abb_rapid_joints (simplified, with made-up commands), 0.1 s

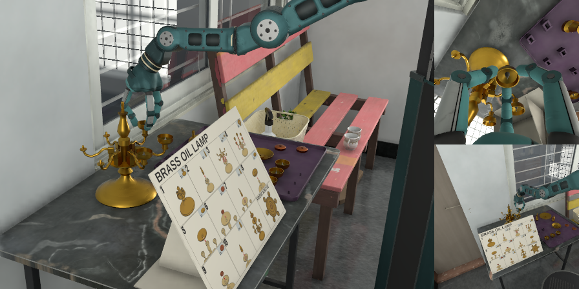R joints 36 50 36 13 -47 165, 592 -337 169, 3 4 -100, -91 42 -2, 36, tips 0 -25 152, 23 14 152, -23 13 152. Torso joints 732. Base. Camera 843 1061 718, -29 -87 -40, -95 30 3
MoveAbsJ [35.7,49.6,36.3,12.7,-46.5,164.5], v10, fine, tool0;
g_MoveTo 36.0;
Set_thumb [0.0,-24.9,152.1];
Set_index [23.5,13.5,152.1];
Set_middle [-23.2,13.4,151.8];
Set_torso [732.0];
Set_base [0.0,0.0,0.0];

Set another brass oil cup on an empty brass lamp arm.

MoveAbsJ [35.6,49.7,35.2,12.9,-45.5,164.3], v50, fine, tool0;
g_MoveTo 21.4;
Set_thumb [0.0,-16.9,149.2];
Set_index [13.2,8.0,147.9];
Set_middle [-12.9,7.8,147.4];
